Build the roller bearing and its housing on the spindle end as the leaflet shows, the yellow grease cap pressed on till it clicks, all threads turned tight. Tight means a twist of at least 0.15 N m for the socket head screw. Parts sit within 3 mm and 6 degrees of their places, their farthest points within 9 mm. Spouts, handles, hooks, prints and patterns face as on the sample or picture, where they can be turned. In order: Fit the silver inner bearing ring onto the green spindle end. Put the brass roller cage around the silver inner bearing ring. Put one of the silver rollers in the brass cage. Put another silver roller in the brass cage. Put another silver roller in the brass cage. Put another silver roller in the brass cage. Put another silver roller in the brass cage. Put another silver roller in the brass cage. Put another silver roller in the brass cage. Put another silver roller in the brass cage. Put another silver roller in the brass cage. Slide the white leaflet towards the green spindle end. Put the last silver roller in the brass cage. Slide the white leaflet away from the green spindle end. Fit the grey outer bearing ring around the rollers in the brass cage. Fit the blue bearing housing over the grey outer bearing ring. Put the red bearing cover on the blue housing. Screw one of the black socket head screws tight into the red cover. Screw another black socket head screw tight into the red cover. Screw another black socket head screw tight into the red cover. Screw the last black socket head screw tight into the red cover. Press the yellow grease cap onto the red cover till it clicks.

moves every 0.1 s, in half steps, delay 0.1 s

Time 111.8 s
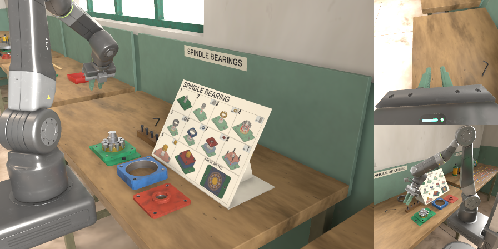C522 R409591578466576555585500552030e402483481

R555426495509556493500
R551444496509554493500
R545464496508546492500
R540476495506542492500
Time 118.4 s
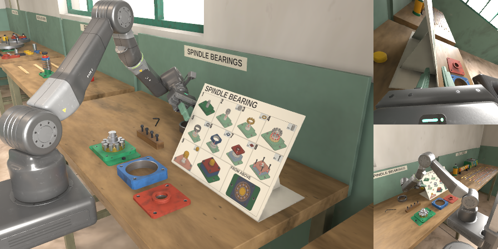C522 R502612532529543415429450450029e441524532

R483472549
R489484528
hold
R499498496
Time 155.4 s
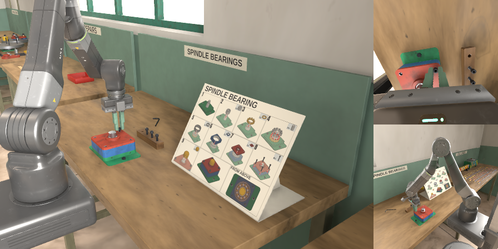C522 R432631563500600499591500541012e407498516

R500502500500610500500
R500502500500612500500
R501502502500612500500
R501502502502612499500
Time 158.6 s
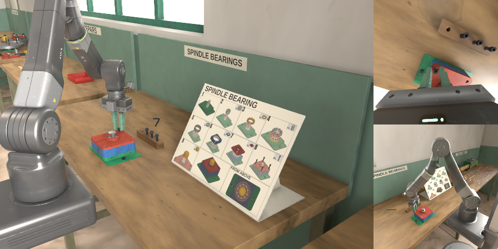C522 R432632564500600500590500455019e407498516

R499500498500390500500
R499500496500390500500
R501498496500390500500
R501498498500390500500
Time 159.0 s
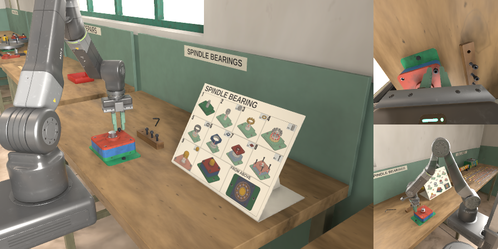C522 R432632564500600500588500547019e407498517

R499498498500390500500
R499498498500390500500
R501498498500390500500
R501500498500390500500
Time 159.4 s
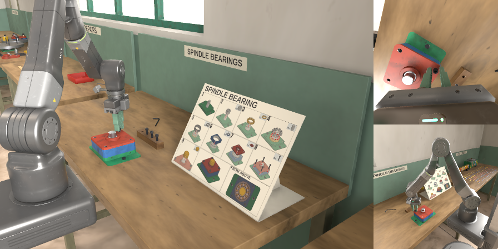C522 R432632564500600500523500597019e406498517

R499500498500390500500
R499498498500390500500
R501498498500390500500
R501498496500396500481
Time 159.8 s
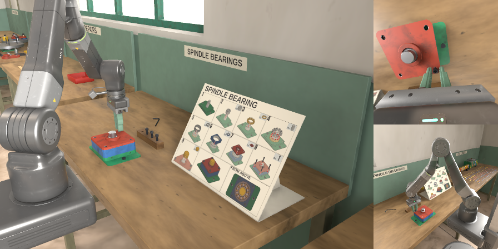C522 R432632564501600500452501588019e406498517

R499498496501436502500
R499498498501478502500
hold
hold
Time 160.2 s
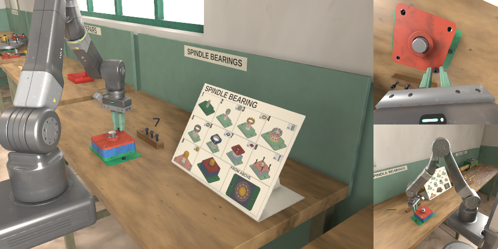C522 R432632564500600500416500554014e407498516

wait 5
R501498498
hold
hold
R501498498500550500500
R501498498499600498500
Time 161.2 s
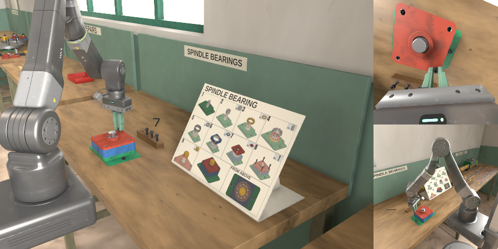C522 R432632564500600500419500558012e407498516

R501498498499616498500
R501498498500616500500
R501498498500616500500
R501498498499618498500
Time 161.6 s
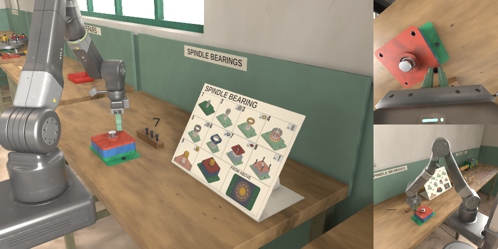C522 R432632564500600500493500600012e407498516

R501498498499618498500
R499498498500616500500
R499498498500616500500
R501498498500618500500
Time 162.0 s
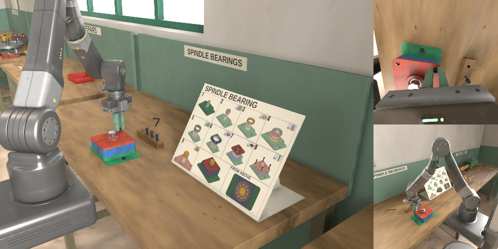C522 R432632564500600500566500575012e407498516

R501498498500618500500
R502498499500618500500
R502498499500616500500
R502498499500616500500
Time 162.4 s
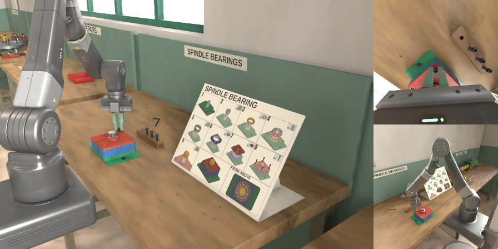C522 R432632564499600500599501484011e407498516

R502498499500618500500
R502498499499618498500
R502498499499616498500
R502498499500616500500
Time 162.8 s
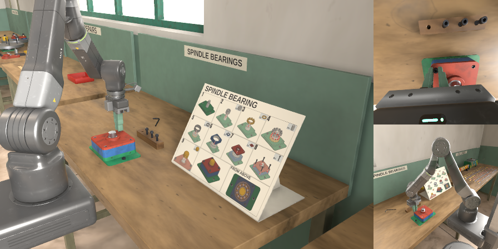C522 R432632564500600500549500413011e407498516

R502498499500618500500
R501498498499618498500
R503498497499616498500
R503498497500616500500
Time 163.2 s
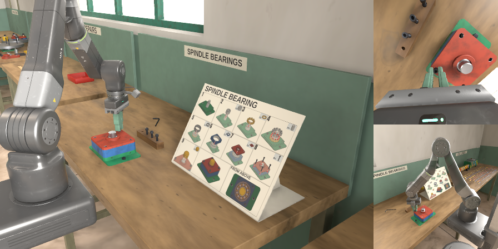C522 R432632564500600500473500404011e407498517

R503498497500618500500
R501498498499610498510
R501498498499568498507
hold
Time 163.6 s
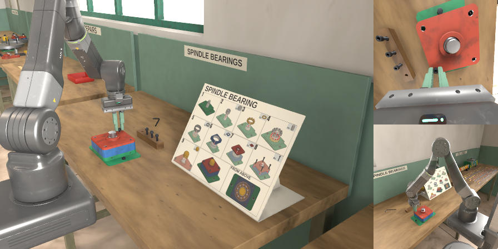C522 R432632564500600500406500465011e407498516

hold
hold
hold
R499500498500492500500
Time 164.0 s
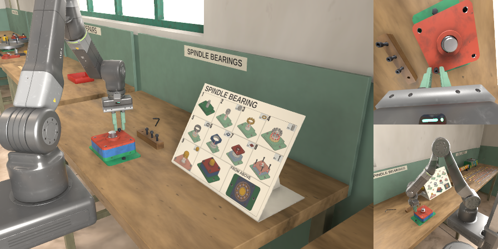C522 R432632564500600500405500468018e407498516

R499500498500450500500
R501498498500406500500
R501498496500386500500
R499498496501384502500
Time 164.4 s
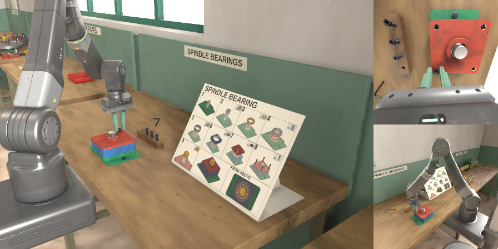C522 R432632564500600500431500428018e407498517

R499498498501384502500
R501498498502382499500
R499500498502382499500
R499500498500384500500
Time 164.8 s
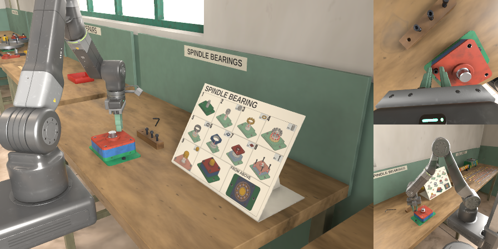C522 R432632564500600501514501401018e407498516

R499498498498384501500
R501498496500382500500
R499498496500382500500
R499498498500382500500
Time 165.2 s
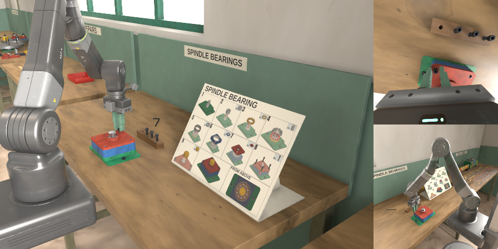C522 R432632564500600500586500449018e407498517

R499498498500382500500
R501500498500384500500
R501500498500384500500
R501498498500382500500
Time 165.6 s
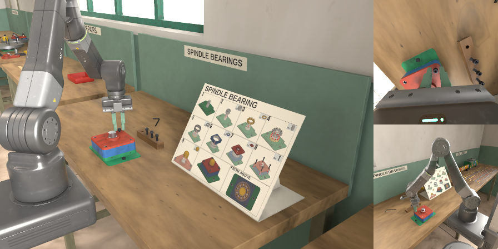C522 R432632564500600499594500535018e407498517

R499498498500382500500
R499498498500384500500
R499498498501384502500
R501498498501382502500
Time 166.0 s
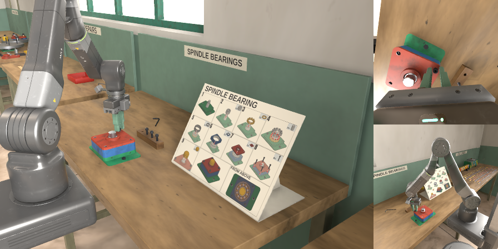C522 R432632564500600499531501595018e407498517

R501498498502382499500
R499500496502384499500
R499498496500384500500
R501498498500390500481
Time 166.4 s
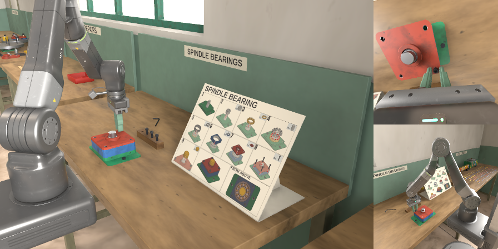C522 R432632564500600500445500583018e407498517

R501498498500432500500
R499500498500478500500
hold
hold
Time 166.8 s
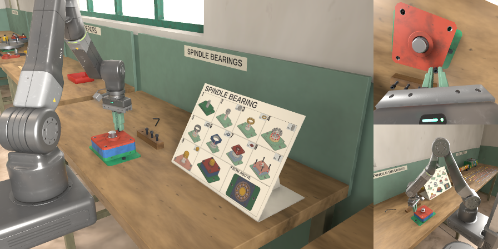C522 R432632564500600500416500554011e407498517

R501500496500500500500
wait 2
R501500496500550500500
R501500496500600500500
R501500496500616500500
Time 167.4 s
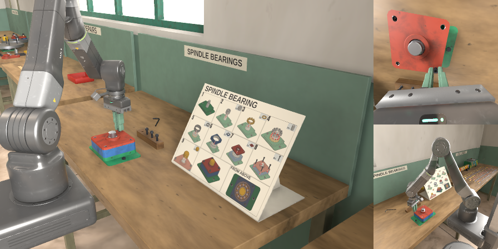C522 R432632564500600500432500574011e407498516

R501500496500618500500
R499500498500620500500
R499500498500620500500
R499500498500618500500
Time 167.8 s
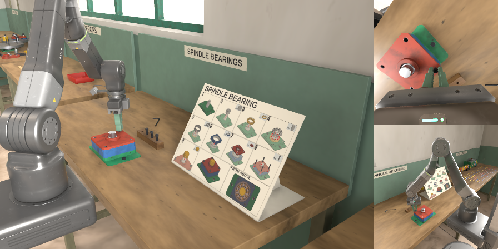C522 R432632564500600500516500599011e407498517

R499500498500616500500
R499500498500616500500
R501500498500618500500
R501500498500618500500
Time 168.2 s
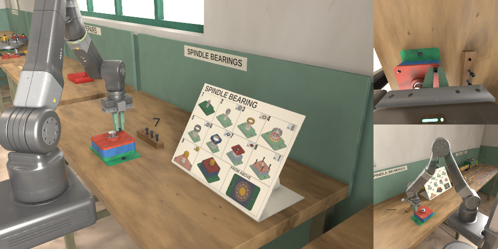C522 R432632564500600500581500559011e407498517

R501500498500618500500
R502500499500616500500
R502500499500616500500
R502500499500618500500
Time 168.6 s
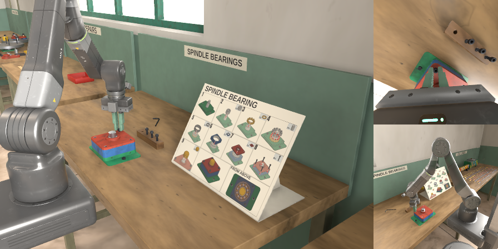C522 R432632564499600500593500463011e407498517

R502500499500618500500
R502500499500616500500
R501500498500616500500
R501500498499618498500
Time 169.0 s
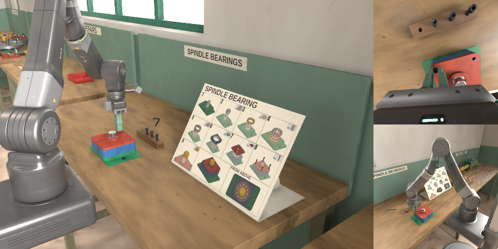C522 R432632564499600500539500408011e407498517

R503500497499618498500
R503500497500616500500
R503500497500616500500
R503500497499618498500
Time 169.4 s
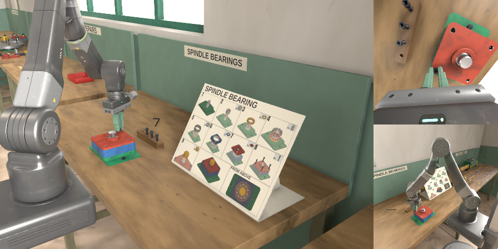C522 R432632564499600500443500418011e407498517

R503500497499610498510
R501500498500568500508
hold
hold
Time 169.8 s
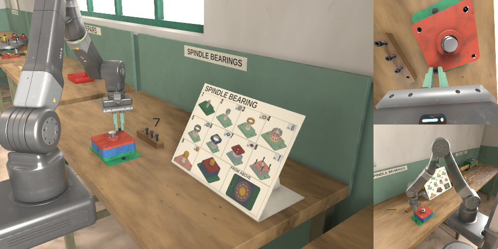C522 R432632564500600501405500468011e407498517

hold
hold
R499498496500492500500
R501498496500450500500
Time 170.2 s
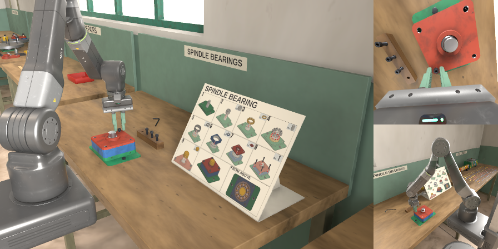C522 R432632564500600500405500467019e407498517

R501498498500406500500
R499498498500388500500
R499500498500384500500
R499500498500382500500
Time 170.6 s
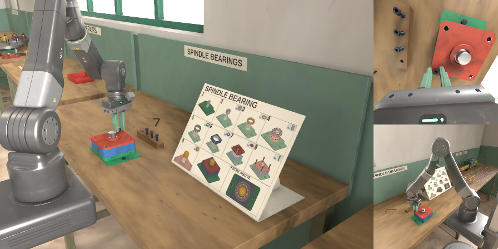C522 R432632564500600500448500414019e407498517

R499498498500382500500
R499498498500382500500
R501498498501384502500
R501498498501384502500
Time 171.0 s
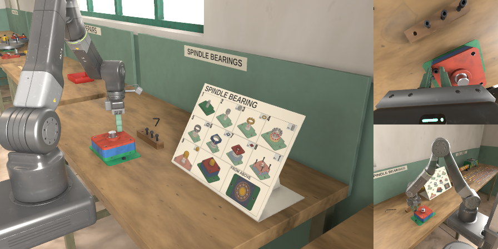C522 R432632564500600500535500406019e407498517

R501498498500382500500
R499500496500382500500
R499500496500382500500
R499498498502382499500
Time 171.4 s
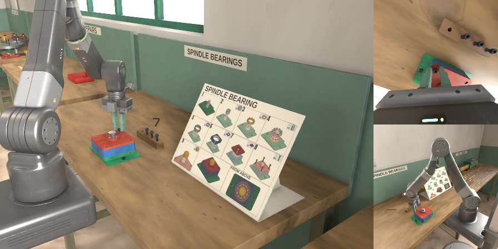C522 R432632564500600499591500459019e407498517

R499498498500384500500
R501498498500384500500
R501498498500382500500
R499498498500382500500
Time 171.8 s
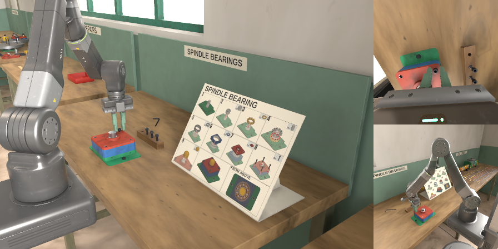C522 R432632564500600499589500546019e407498517

R499500498500384500500
R501500498500384500500
R501498496500382500500
R499498496500382500500
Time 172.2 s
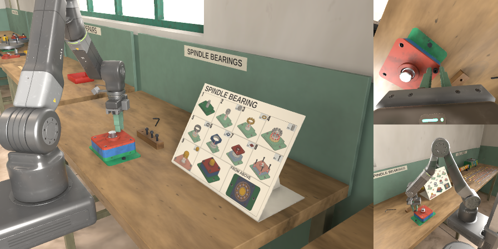C522 R432632564500600499509501600019e407498517

R499498498501384502500
R501498498501384502500
R501498498500390500481
R499498498502432499500
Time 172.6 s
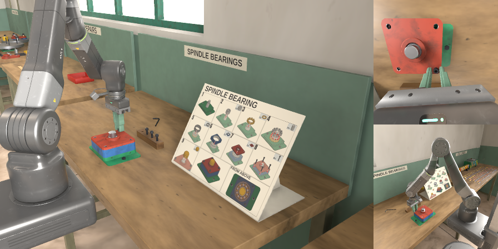C522 R432632564500600500428500570019e407498517

hold
R501500498500498500500
R501500496
hold
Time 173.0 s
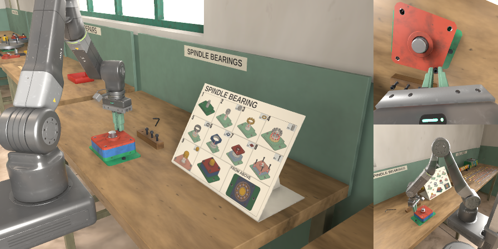C522 R432632564500600500416500554011e407498517

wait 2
R501500496500550500500
R501500496500600500500
R501500496500616500500
R501500496500618500500
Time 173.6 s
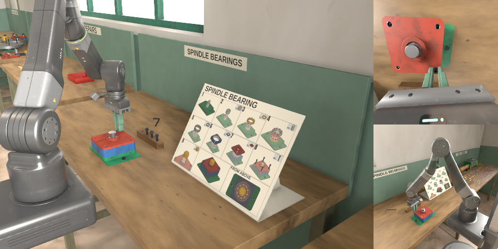C522 R432632564500600500441500581011e407498517

R501500498500618500500
R499500498500618500500
R499500498500618500500
R501500498500616500500
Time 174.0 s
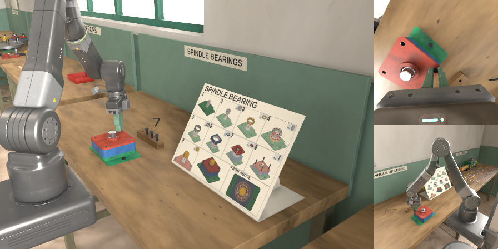C522 R432632564500600500527500596011e407498517

R501500498500616500500
R501500498500618500500
R501500498500618500500
R501500498500616500500
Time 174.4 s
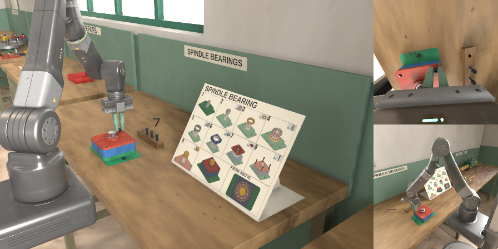C522 R432632564500600500587500549011e407498517

R501500498500616500500
R501500498500618500500
R501500498500618500500
R501500498500618500500
